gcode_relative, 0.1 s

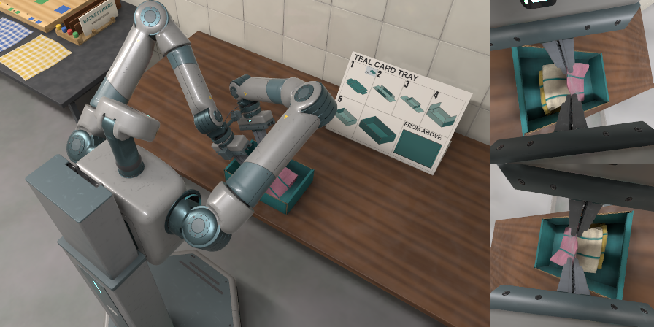R 481 -141 76, -17 -53 -83, -5 84 -53, 3. L 400 -145 78, 22 -51 -83, 4 -85 53, 3. Base. Camera -333 -737 1257, 48 42 -77, 62 -78 -4

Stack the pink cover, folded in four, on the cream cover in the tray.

T1 G91 G1 X-0.2 Y4.9 Z-4.7 A-0.2 B0.0 C-0.1 S0.0
T2 G91 G1 X0.4 Y5.0 Z-4.5 A0.0 B0.0 C0.0 S0.0
